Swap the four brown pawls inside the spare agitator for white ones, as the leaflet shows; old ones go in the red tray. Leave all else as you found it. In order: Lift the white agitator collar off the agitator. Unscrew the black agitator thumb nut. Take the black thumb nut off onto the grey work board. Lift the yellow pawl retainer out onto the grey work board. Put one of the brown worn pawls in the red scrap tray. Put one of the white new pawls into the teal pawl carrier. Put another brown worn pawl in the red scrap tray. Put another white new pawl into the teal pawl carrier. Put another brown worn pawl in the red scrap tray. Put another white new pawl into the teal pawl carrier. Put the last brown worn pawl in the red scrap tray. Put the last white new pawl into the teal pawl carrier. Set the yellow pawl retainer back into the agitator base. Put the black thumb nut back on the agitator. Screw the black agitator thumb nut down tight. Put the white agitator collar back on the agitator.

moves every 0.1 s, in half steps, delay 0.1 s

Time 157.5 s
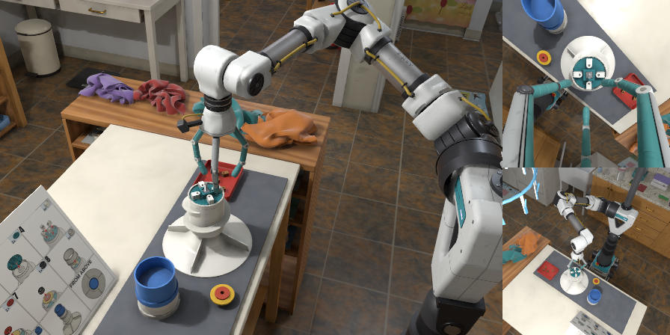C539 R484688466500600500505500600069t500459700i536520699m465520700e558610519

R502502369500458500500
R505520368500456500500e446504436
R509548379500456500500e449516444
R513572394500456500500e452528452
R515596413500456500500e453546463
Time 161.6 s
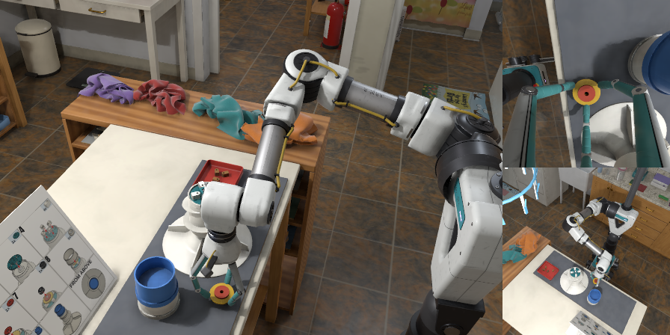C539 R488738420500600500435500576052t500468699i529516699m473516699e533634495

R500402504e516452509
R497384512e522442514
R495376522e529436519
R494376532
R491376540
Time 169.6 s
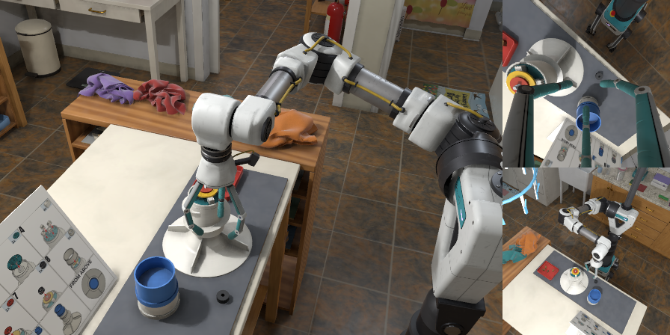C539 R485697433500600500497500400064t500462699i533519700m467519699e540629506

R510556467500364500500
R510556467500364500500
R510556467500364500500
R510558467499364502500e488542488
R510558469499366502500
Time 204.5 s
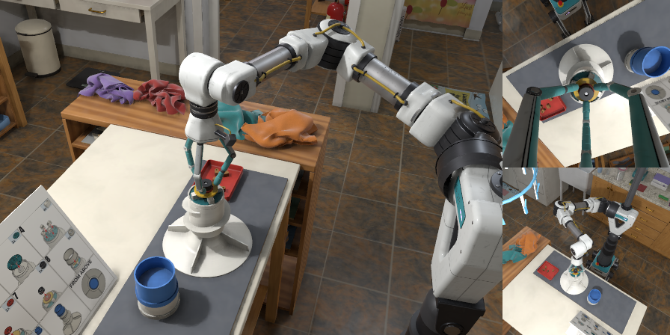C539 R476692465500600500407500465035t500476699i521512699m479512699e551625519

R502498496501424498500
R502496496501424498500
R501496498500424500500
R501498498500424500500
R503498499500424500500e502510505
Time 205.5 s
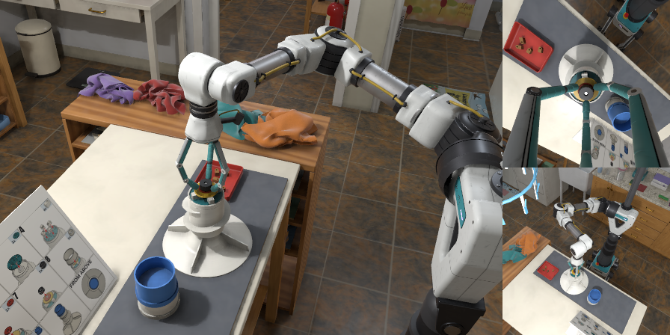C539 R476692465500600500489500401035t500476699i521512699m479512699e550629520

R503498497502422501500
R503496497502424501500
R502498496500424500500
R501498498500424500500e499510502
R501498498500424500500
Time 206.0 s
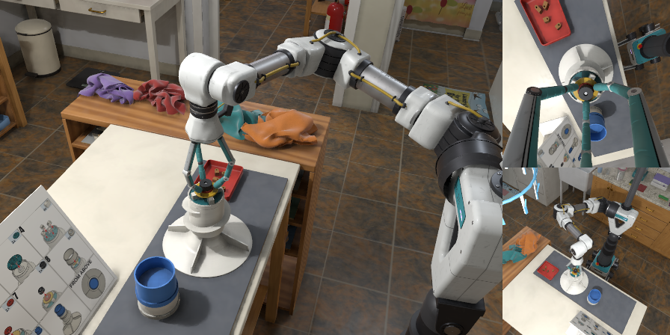C539 R476692465500600500543500410035t500476699i521512699m479512699e549631520

R501498498500424500500
R502498496500424500500
R502498496500424500500e501508503
R502498496500424500500
R503496497502424501500
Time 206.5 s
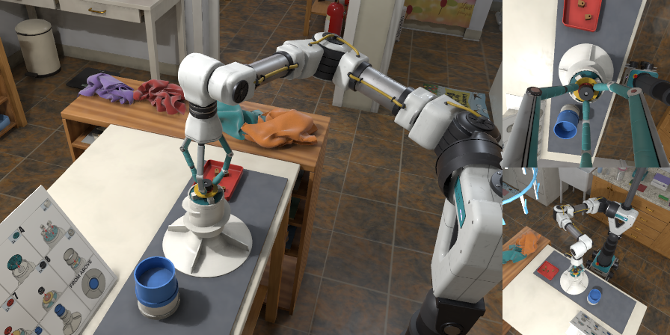C539 R476692465500600500584500446035t500476699i521512699m479512699e549633520

R503498497502424501500
R501498498500424500500
R501498498500424500500e500508500
R502498496500422500500
R502496496500418500500
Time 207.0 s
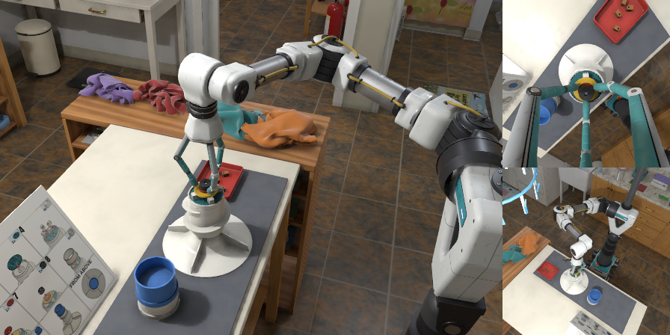C539 R476692465500600500600500498035t500476699i521512699m479512699e549635520

R502496496500418500500
R502496496500440500500
hold
hold
R503498499
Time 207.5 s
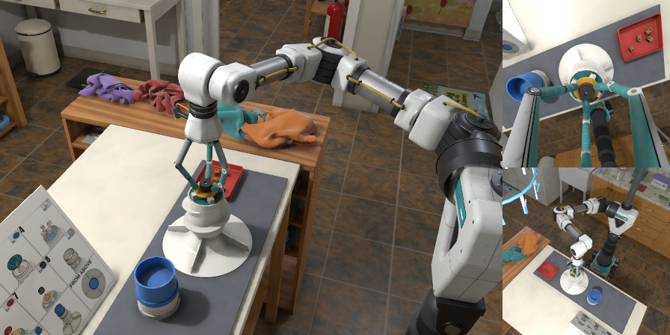C539 R476692465500600500591500540035t500476699i521512699m479512699e548636520

hold
hold
hold
R502498496500508500500t500502500i499499500m502499500e501494503
R502498496500520500500t500507500i494497500m507496500
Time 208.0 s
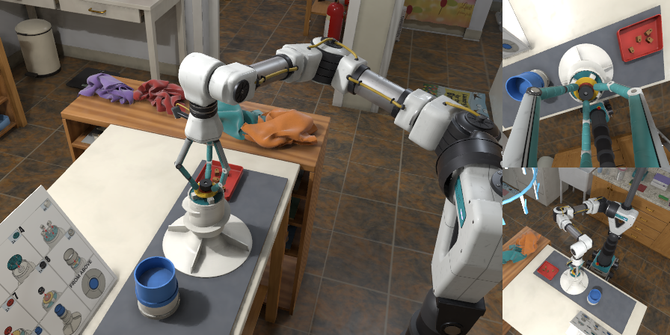C539 R476692465500600500591500541035t500476699i521512699m479512699e548636520

R502498496500546500500t500501500i499500500m501499500
R501496498500570500500t500506499i491495498m508495498
R501496498500600500500t500514495i482490493m518490493e505494502
R501498498502620501500t500523492i471484488m528483488
R502498496502634501500
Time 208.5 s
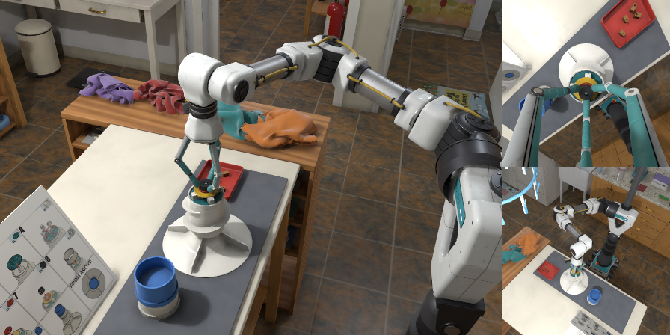C539 R476692465500600500600500497024t500481698i516509698m485510699e549635520

R503496497502640501500m527483488e504482500
R503496497500642500500
R503496499500642500500
R502496496500642500500e504484500
R502496496500642500500
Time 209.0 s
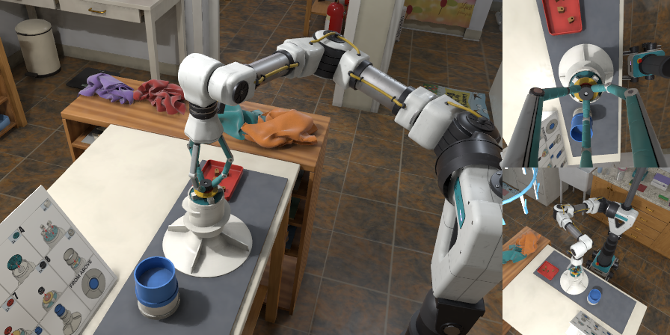C539 R476692465500600500552500415023t500482698i516509698m485509699e549632520

R502496496502642501500
R503496497502642501500e504486500
R503496497500642500500
R503496497499642502500e508480501
R501496498500642500500
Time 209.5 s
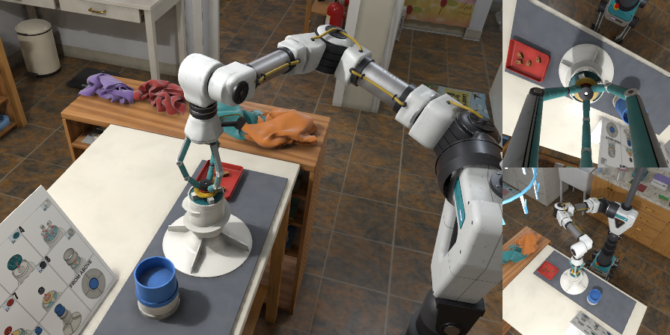C539 R476692465500600500454500411023t500482698i515509698m485509699e550628519

R503496497500638500500
R502496496500624500500
R503496497500608500500e506486501
R503496497500596500500i472486488m527482487
R502496496500590500500
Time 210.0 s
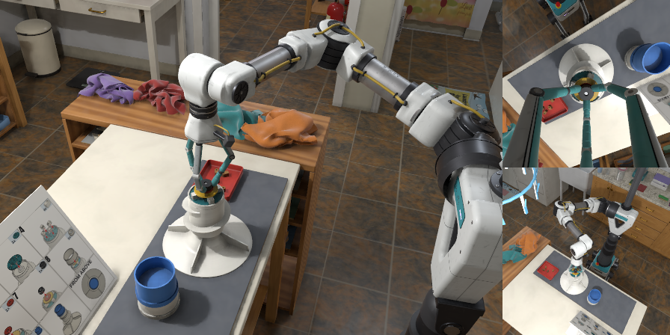C539 R476692465500600500402500481023t500482698i516508699m485510699e551625519

R502496496500588500500
R502496496500586500500e503486497
R502496496500586500500t500520493i470488488m525481488
R502496496500584500500
R502498496500498500500
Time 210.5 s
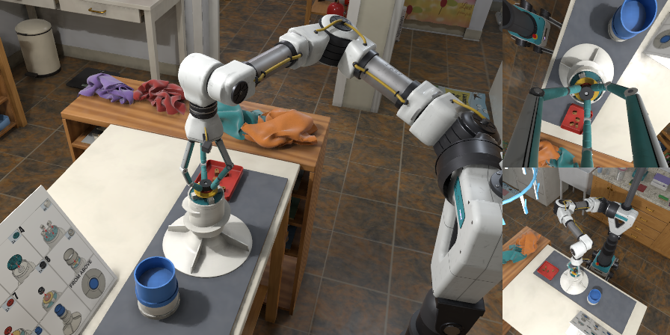C539 R476692465500600500409500542023t500482698i517507699m486511698e551622519

Ri469490488m524479488
hold
hold
hold
Rt500518494i474488489m524483489
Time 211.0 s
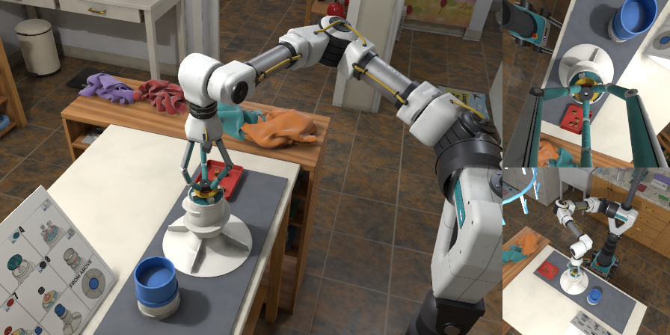C539 R476692465500600500406500535023t500482698i515510699m484509699e551623519

Rt500508498i488494496m511492496
Rt500499500i500500501m500500501
Ri501501500m499500500
Rt500499500i501501500m499500500
Rt500498499i501501499m499501499
Rt500496500i503502500m497501500
Rt500490501i509505500m491505500
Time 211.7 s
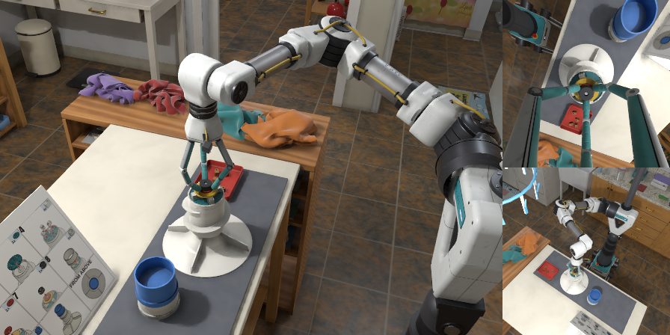C539 R476693465500600500406501535030t500479698i518511699m482510699e551623519

Rt500485501i513507500m487508500
Rt500482500i515508500m485509500
Rt500483500i515509500m485509500
Rt500483500i516509500m485509500
Rt500484500i515509500m485509500
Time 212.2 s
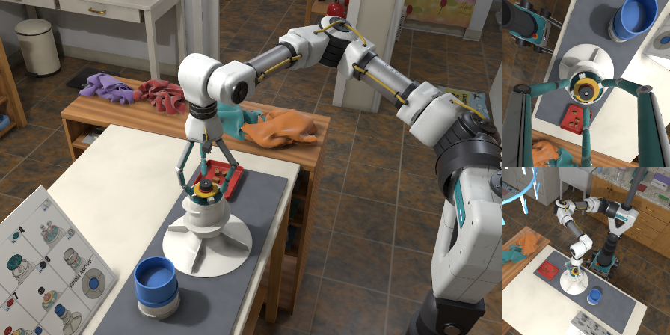C539 R476693465500600500406501535079t500453699i539523699m461523699e551623519

Ri511506500m489506500
hold
Rm498501500
hold
R503490497
R502480496
R498466490e498484490
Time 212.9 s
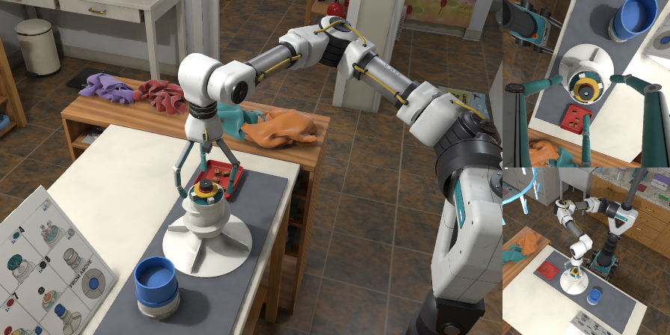C539 R476692465500600500406501535108t500440699i552530699m448530699e551623519

R492454479e492476479
R477456450e475478458
R461466417e452482430
R446484390e435494407
R438496375e430500392
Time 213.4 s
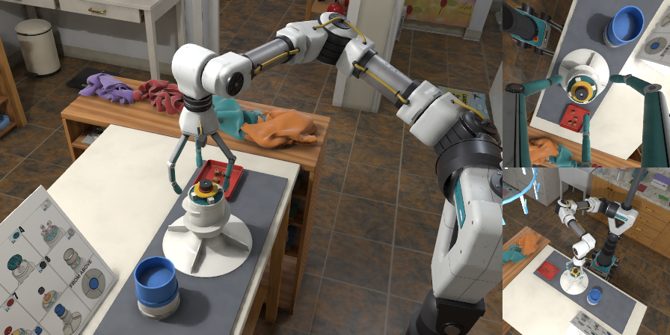C539 R473685459500600499406501535108t500440699i552530699m448530699e548619512

R438512371e433510386
R439526374e438518384
R441544379501500503500
R443558384
R449574398
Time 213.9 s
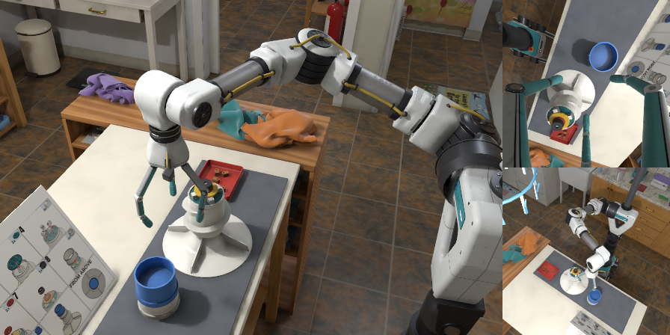C539 R460688434501600500406501535108t500440699i552530699m448530699e534620488

R458588413
R474588442e475550443
R486580467
R496552489
R502528496
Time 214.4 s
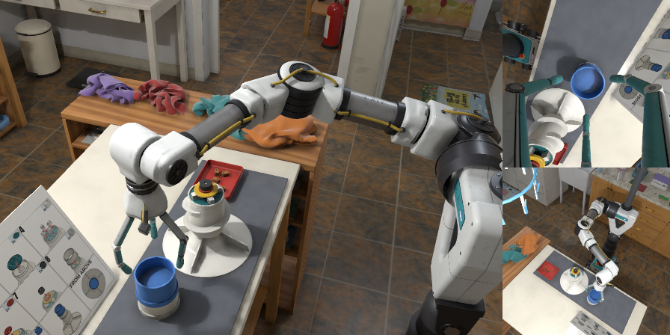C539 R451705418501600500407501535108t500440699i552530699m448530699e526630472

hold
hold
hold
R502516496
R500536496
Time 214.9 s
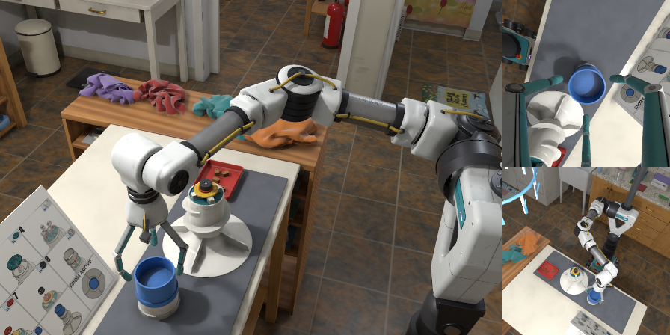C539 R451709418500600500406500535108t500440699i552530699m448530699e526632472

R500564496
R500582496
R502594496e492550494
R502594496
R503582497
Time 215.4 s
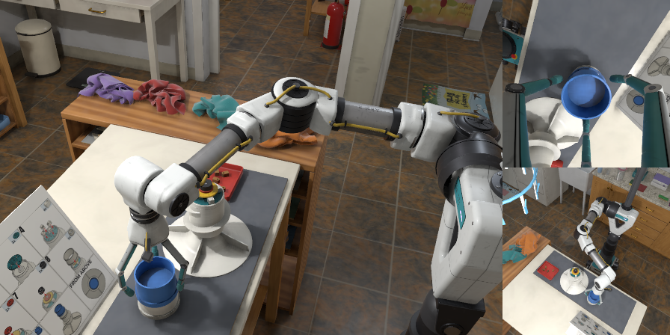C539 R451724417500600500406500535108t500440699i552530699m448530699e525639472

R503566497
R503546499
R502532496
R502516496
hold
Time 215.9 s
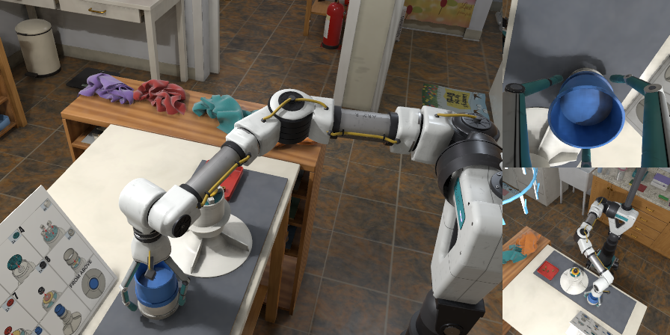C539 R451736417500600500407500535108t500440699i552530699m448530699e524646471

hold
hold
Rt500504500i497498500m503499500
Rt500510500i492495500m508496500
Rt500513500i489494500m511494500
Rt500513500i489494500m510494500
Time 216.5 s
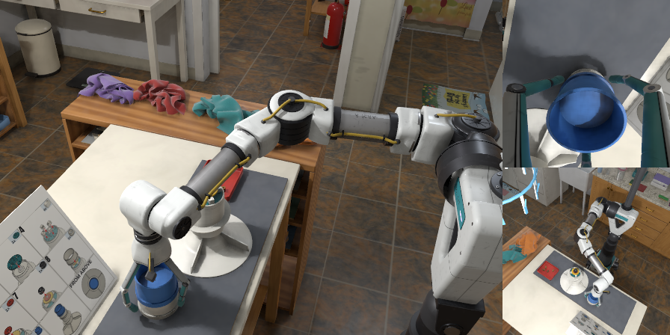C539 R451737417500600500406500535099t500445699i549528699m451528699e524647471

Rt500505500i495497500m509495500
R501498498i496497500m505497500
Rt500512499i485491498m515490498
Rt500521497i475486496m525485496
Rt500523497i472484495m528483495
R503490499
R503480499t500522497
R501460498
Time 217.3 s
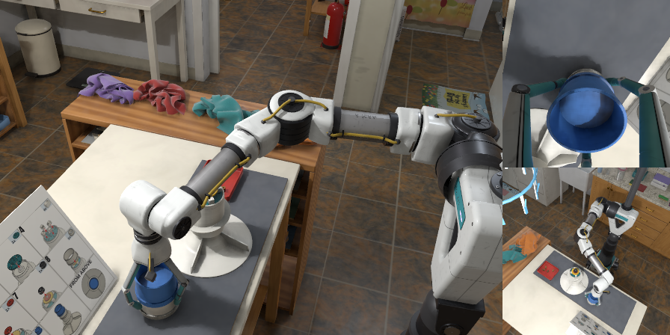C539 R451737417500600500406500535083t500453699i541524699m457525699e524647471

R503440499e501468498
R504408502e504450502
R506382505e506438505
R512366517e511432518
R520362529e517428530
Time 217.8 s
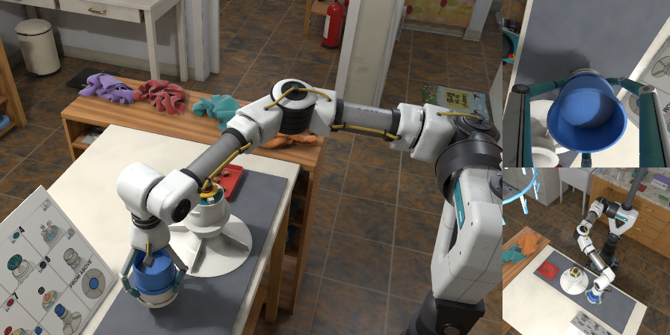C539 R451723418500600500406500535083t500453699i541524699m457525699e525639473

R528364545
R535368558
R539372568
R543380574
R549396586e544446573
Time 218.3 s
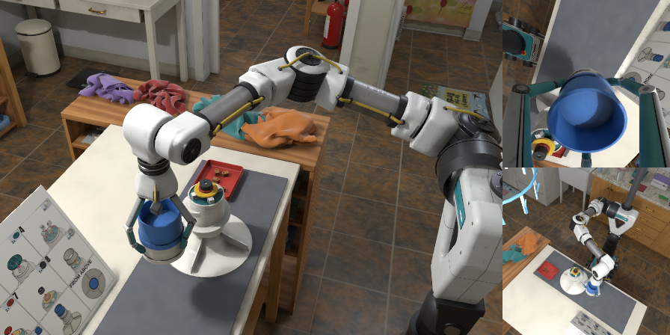C539 R456696427499600500406500535083t500453699i540524699m457525699e530624483

R557416598e553458587
R564444612e560470600
R567470620e565490608
R568496623m527482495e568502607
R565516615
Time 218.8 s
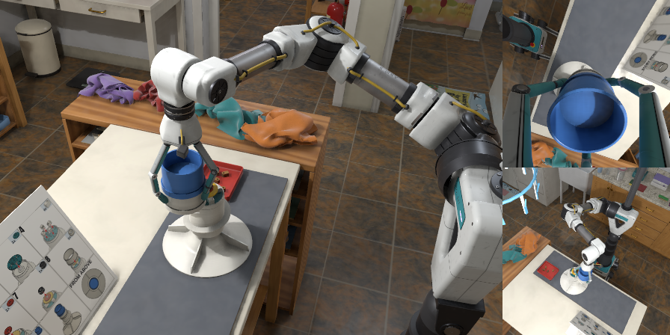C539 R467680449499600500406499535083t500453699i540524699m457525699e542616503

R548538583
R529552548
R512552517
R504540502
hold
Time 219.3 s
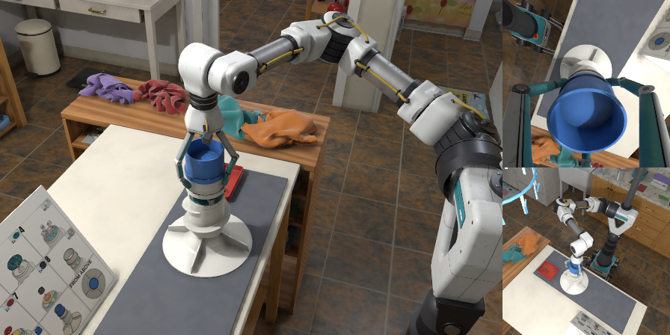C539 R476688466500600500406500535083t500453699i540524699m457525699e552620518

R503508497
hold
hold
hold
hold
R502496496
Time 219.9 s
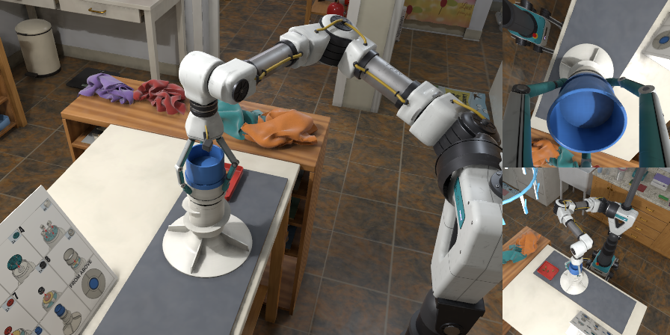C539 R476691465500600500406500535083t500453699i540524699m457525699e552622519

R500498496
R500500496i475483495
R500504496
R502506496
R503508497
R503508497
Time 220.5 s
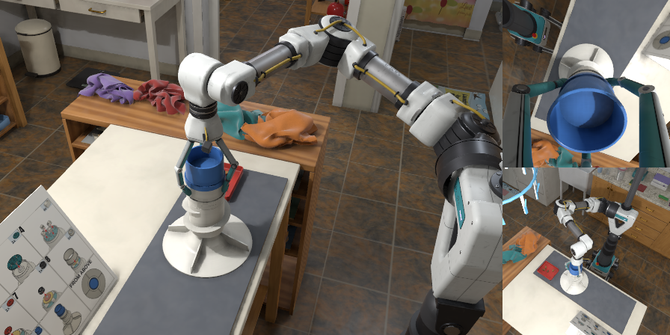C539 R476692465500600500406500535083t500453699i540524699m457525699e551622518

R503508497
R502508496
R502508496
hold
hold
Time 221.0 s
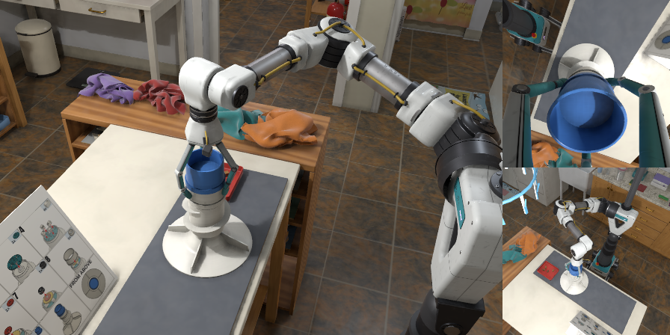C539 R476695465500600500406500535083t500453699i540524699m457525699e551623519

hold
R501500498t500517498i480488497m521486497
Rt500506499i493496499m507495499
Rt500499500i501500500m499500500
Rt500499500i501501500m499501500
Rt500499500i501501500m499501500
Rt500498500i502501500m498501500
Rt500494500i505503500m496502500
Rt500489500i510505500m491505500
